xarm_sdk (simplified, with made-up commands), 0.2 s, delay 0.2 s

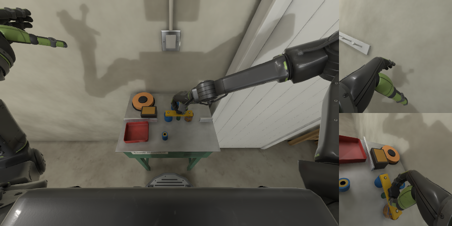R 453 -50 89, 0 -1 -100, 75 67 -1, 34, tips 14 21 124, 24 70 125, 6 71 126, -10 43 56, -22 42 51. L 461 347 443, 88 -38 -30, -48 -77 -43, 96, tips 15 12 123, 21 -106 124, 4 -106 125, -13 -107 122, -28 -104 102. Base. Head 0 54. Camera 95 2 562, 58 0 -81, 0 -100 0
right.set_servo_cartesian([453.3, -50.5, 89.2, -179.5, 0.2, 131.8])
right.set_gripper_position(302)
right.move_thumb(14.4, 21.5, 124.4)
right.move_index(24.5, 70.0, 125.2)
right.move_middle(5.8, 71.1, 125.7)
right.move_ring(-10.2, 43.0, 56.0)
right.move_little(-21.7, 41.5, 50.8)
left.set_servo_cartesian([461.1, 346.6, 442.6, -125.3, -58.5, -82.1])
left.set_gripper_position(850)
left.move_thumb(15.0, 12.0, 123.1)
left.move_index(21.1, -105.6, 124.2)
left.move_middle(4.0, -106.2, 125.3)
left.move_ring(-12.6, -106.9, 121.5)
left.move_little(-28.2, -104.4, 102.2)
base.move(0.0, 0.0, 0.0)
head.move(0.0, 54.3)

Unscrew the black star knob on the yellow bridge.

right.set_servo_cartesian([453.7, -50.7, 89.2, -179.4, 0.2, 118.8])
right.set_gripper_position(458)
right.move_thumb(14.6, 13.6, 124.3)
right.move_index(23.7, 80.9, 125.2)
right.move_middle(6.3, 78.6, 125.7)
right.move_ring(-10.2, 41.0, 62.0)
right.move_little(-21.7, 40.5, 53.8)
left.set_servo_cartesian([461.6, 346.1, 442.5, -125.2, -58.4, -82.2])
